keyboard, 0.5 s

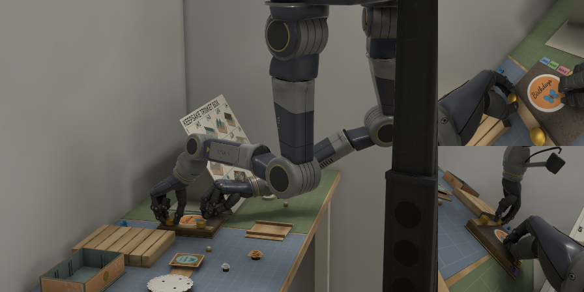R -43 652 1860, -64 75 -17, -73 -66 -18, 0, tips 15 49 121, 25 52 126, 7 53 126, -10 41 61, -21 40 55. L -138 638 1796, 1 100 -1, 86 -1 -51, 16, tips 15 -33 123, 23 -65 125, 6 -65 124, -10 -40 61, -21 -40 55. Base. Camera 678, -1 24 97, 100 2 0

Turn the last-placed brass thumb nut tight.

R> little 0 0 2 L> a1 f1 s1 e43 x15 thumb -1 11 6 index 1 -7 3 middle 0 -6 3 ring 0 -1 -3 little 0 -1 -3
